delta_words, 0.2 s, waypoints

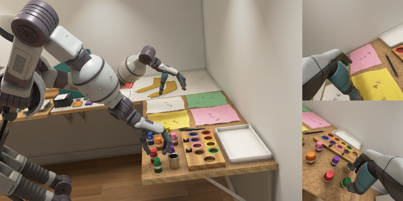R -61 654 1163, 0 100 1, 100 0 2, 45, tips 21 25 153, 30 91 155, 6 91 154. L 51 572 1698, 0 100 0, -97 0 -23, 119, tips 22 14 152, 30 -130 154, 6 -130 154. Base. Camera 759, -4 34 94, 99 13 0

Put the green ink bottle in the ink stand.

R down 4 tipaway 0t500499500i500500499m500500500 L right 0
